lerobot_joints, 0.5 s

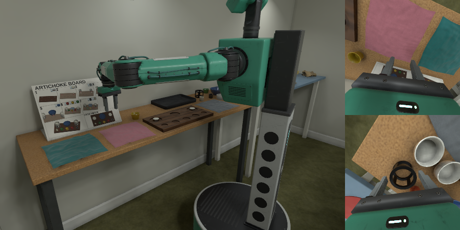R joints 80 112 -105 116 82 -67 56, 277 -619 54, -1 0 -100, 78 63 -1, 89. L joints 88 56 -93 88 89 -85 23, 636 395 145, 0 0 -100, 15 99 0, 46. Torso joints 631. Base. Camera -270 1142 523, 53 -77 -35, -83 -56 -1
{"right_j1.pos": 80.2, "right_j2.pos": 112.3, "right_j3.pos": -105.1, "right_j4.pos": 116.1, "right_j5.pos": 82.2, "right_j6.pos": -67.2, "right_j7.pos": 56.2, "right_grip.pos": 81, "left_j1.pos": 88.1, "left_j2.pos": 56.4, "left_j3.pos": -93.2, "left_j4.pos": 87.9, "left_j5.pos": 89.1, "left_j6.pos": -85.0, "left_j7.pos": 23.1, "left_grip.pos": 42, "t1.pos": 631.2, "forward.pos": 0.0, "left.pos": 0.0, "turn_left.pos": 0.0}

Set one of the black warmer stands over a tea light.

{"right_j1.pos": 80.2, "right_j2.pos": 112.4, "right_j3.pos": -105.6, "right_j4.pos": 116.1, "right_j5.pos": 82.2, "right_j6.pos": -66.3, "right_j7.pos": 56.0, "right_grip.pos": 74, "left_j1.pos": 88.1, "left_j2.pos": 56.4, "left_j3.pos": -93.2, "left_j4.pos": 87.9, "left_j5.pos": 89.1, "left_j6.pos": -85.0, "left_j7.pos": 23.1, "left_grip.pos": 42, "t1.pos": 631.2, "forward.pos": 0.0, "left.pos": 0.0, "turn_left.pos": 0.0}
